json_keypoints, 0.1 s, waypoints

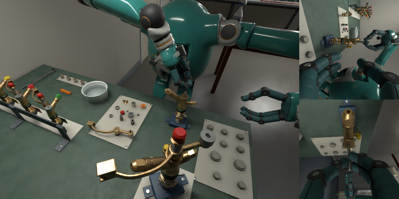R 446 132 216, -1 55 -83, -100 -1 0, 0, tips 0 -10 146, 12 6 147, -12 8 148. L 450 332 200, -4 -94 -34, -10 -34 94, 30, tips 0 24 145, 12 -23 146, -12 -23 146. Base. Camera 881 174 537, -67 -27 -69, -39 92 2
{"right": {"points": [446.9, 66.0, 315.7, 456.4, 132.3, 215.7, 435.9, 132.2, 215.7], "thumb": [0.0, -10.3, 146.1], "index": [11.5, 6.2, 146.9], "middle": [-11.5, 8.4, 147.9]}, "left": {"points": [454.7, 444.5, 240.9, 447.5, 323.4, 223.2, 452.4, 340.3, 176.3], "thumb": [0.0, 24.4, 145.5], "index": [11.5, -22.8, 146.4], "middle": [-11.5, -23.1, 146.3]}, "base": [0.0, 0.0, 0.000]}

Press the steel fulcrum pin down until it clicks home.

{"right": {"points": [447.0, 66.7, 318.3, 456.3, 132.3, 217.7, 436.1, 132.1, 217.8], "thumb": [0.0, 0.9, 139.8], "index": [11.5, -1.1, 142.7], "middle": [-11.5, -1.2, 142.2]}, "left": {"points": [454.7, 444.5, 240.8, 447.5, 323.4, 223.2, 452.5, 340.4, 176.0], "thumb": [0.0, 24.1, 145.4], "index": [11.5, -22.9, 146.4], "middle": [-11.5, -22.9, 146.3]}, "base": [0.6, -0.5, 0.000]}
